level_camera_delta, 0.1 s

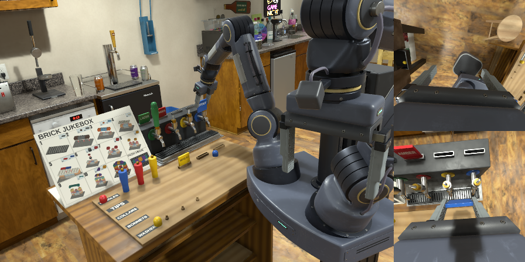R -14 456 1476, -26 92 30, 74 -2 68, 59. L 167 246 396, 0 100 0, -73 0 69, 110. Base. Camera 674, -3 38 93, 100 8 0

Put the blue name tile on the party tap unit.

R496467560504500502490 L500500500 B500500500
